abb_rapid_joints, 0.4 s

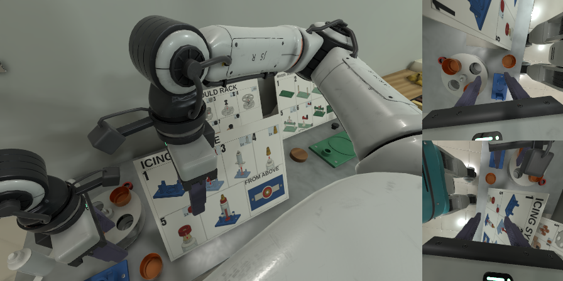R joints 99 37 -79 129 -74 98 11, 309 -115 1045, 1 0 -100, 99 -14 1, 68. L joints 114 23 -120 118 -79 59 2, 364 63 931, 2 -7 -100, -99 -11 -1, 68. Torso joints 386. Base. Camera 138 -47 1360, 59 -41 -69, -57 -82 0
T_ROB_R: MoveAbsJ [99.5,37.2,-79.3,128.7,-74.2,97.8,11.3], vmax, fine, tool0;
T_ROB_R: g_MoveTo 68.0;
T_ROB_L: MoveAbsJ [114.5,23.2,-120.0,117.8,-78.6,58.8,2.4], vmax, fine, tool0;
T_ROB_L: g_MoveTo 67.8;
Set_torso [386.2];
Set_base [0.0,0.0,0.0];

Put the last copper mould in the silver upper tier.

T_ROB_R: MoveAbsJ [100.2,59.1,-77.1,135.7,-71.9,102.5,-3.2], vmax, fine, tool0;
T_ROB_L: MoveAbsJ [110.1,9.8,-121.2,120.4,-85.4,56.4,16.4], vmax, fine, tool0;
